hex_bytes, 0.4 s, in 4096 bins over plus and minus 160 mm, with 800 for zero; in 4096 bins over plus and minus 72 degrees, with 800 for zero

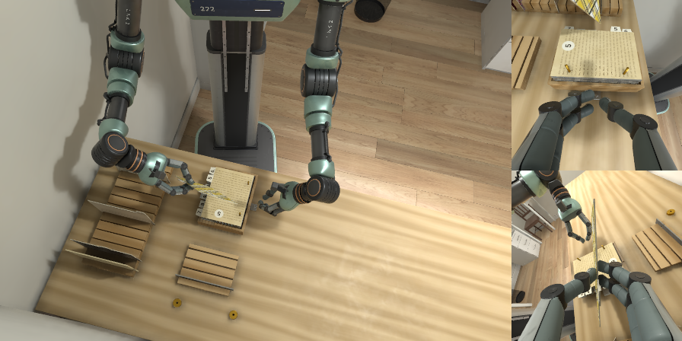R -140 1033 440, 77 63 -10, -41 37 -83, 0, tips 0 -6 144, 12 7 146, -12 6 146. L 89 1158 439, -60 79 15, 24 0 97, 7, tips 0 12 145, 12 -11 147, -12 -12 147. Base. Camera 1245, 4 90 42, 100 -5 0

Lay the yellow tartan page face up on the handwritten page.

72C788937868887A94FFF800800800800800800800800800800800800800800800F30800800800800800800800800800800800800
